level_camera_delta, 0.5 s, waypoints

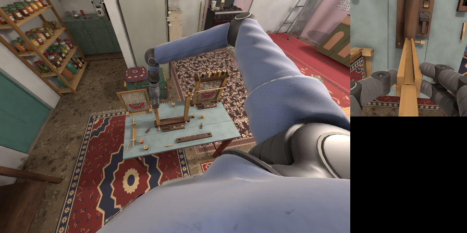R -160 676 619, -11 99 -3, 21 0 -98, 28, tips 0 -25 176, 15 25 178, -15 24 178. Base. Head -23 53. Camera 996, 0 81 59, 100 0 0

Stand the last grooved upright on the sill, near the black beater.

R500500500500500500522t500488500i500511500m500511500 B500500500 E500500
